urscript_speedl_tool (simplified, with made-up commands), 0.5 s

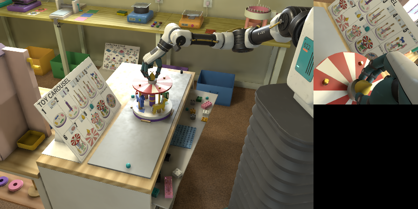R -21 647 1140, 0 100 0, -96 0 -28, 21, tips 16 29 124, 24 64 126, 6 65 126, -10 40 63, -21 40 57. Base. Camera 1652, 0 58 81, 100 0 0

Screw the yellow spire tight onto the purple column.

speedl(in_tool([-0.001, 0.000, 0.000, 0.01, 0.01, 1.83]), a=5)
rq_move(239)
set_thumb([-0.003, -0.001, 0.000])
set_index([-0.002, -0.002, -0.001])
set_middle([0.000, 0.000, 0.000])
set_ring([0.000, 0.001, -0.008])
set_little([-0.001, 0.001, -0.004])
set_base([0.000, 0.000, 0.000])
